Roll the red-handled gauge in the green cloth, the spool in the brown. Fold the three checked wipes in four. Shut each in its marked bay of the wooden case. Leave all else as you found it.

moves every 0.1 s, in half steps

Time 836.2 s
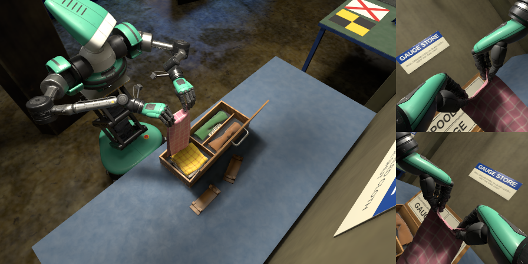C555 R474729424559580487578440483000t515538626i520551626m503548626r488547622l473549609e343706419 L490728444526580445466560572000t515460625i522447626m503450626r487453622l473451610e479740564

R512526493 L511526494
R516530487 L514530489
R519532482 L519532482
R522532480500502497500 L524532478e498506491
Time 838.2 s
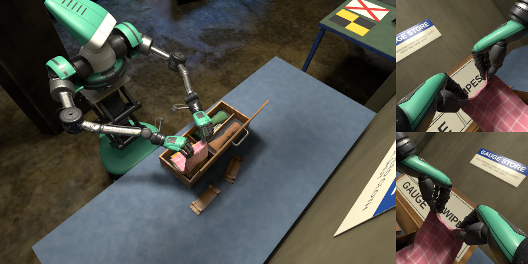C555 R496763403560578484575437480000t514538626i520551626m503548626r488547622l473549609e366729423 L512762421524578442470563572000t515460625i522447626m503450626r487453622l473451610e473749548

R519534482 L519534482501500502500
R516532485 L516532485
R513524487500500503500 L513524487
R510520490 L510520490502500499500
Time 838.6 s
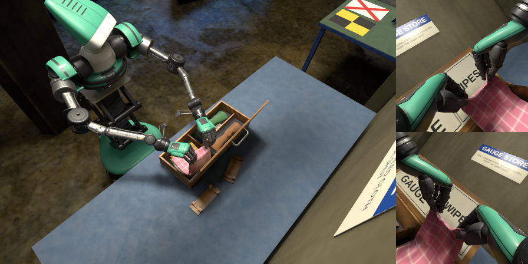C555 R499770399560579484576438479000t514538626i520551626m503548626r488547622l473549609e371732426 L516769418523578442470562572000t515460625i522447626m503450626r487453622l473451610e471748543

R507510492 L508512494
R505510496 L505508496
hold
hold
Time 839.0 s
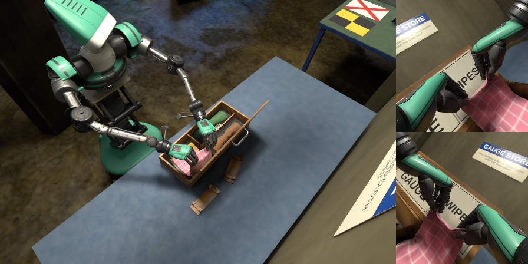C555 R501772398559579484576439479000t514538626i520551626m503548626r488547622l473549609e373732428 L517771417524579443470562573000t515460625i522447626m503450626r487453622l473451610e471748541

hold
hold
R498500501 L498502501501500502500
R494504502501500502500 L497504503504502502500
R491508505502500506500 L494508505506504501500
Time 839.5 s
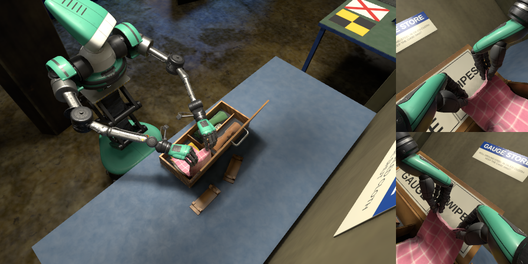C555 R500772399559579484577439479000t514538626i520551626m503548626r488547622l473549609e373733427 L517771417523580444470560574000t515460625i522447626m503450626r487453622l473451610e471747541

R488512507502500509500 L488512507507506502500e506486508
R484518513502498509500 L483520511508506504500e509486511
R479524515503498510500 L482522512511508504500e508488509
R475530517504498515500 L477530513514510504500
